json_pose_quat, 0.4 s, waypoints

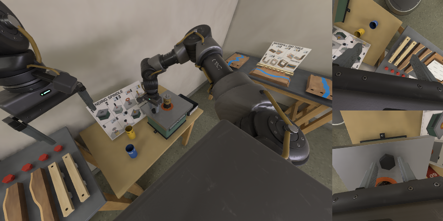R 544 -307 237, 0 0 -100, 97 22 0, 46. L 404 29 543, 0 0 -100, -42 91 0, 110. Base. Camera 111 -51 784, 51 -42 -75, -64 -77 0
{"right": {"position": [0.544, -0.307, 0.237], "rotation": [0.001, 0.623, 0.782, -0.002], "gripper": 0.046}, "left": {"position": [0.404, 0.029, 0.543], "rotation": [0.001, 0.216, -0.976, -0.002], "gripper": 0.110}, "base": [0.000, 0.000, 0.000]}

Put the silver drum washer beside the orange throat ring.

{"right": {"position": [0.543, -0.314, 0.327]}}
